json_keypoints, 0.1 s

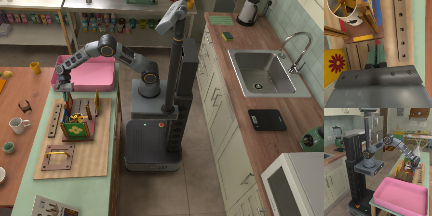R 583 122 146, -5 60 -80, 100 5 -2, 3. Base. Camera 106 1133 1336, -8 -62 -78, -100 4 7
{"arm": {"points": [588.9, 49.5, 241.9, 572.0, 121.0, 146.3, 594.6, 122.1, 145.9]}, "base": [0.0, 0.0, 0.000]}

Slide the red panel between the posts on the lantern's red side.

{"arm": {"points": [588.9, 49.6, 250.8, 573.4, 121.1, 155.2, 593.3, 122.1, 154.8]}, "base": [0.2, 0.0, 0.000]}
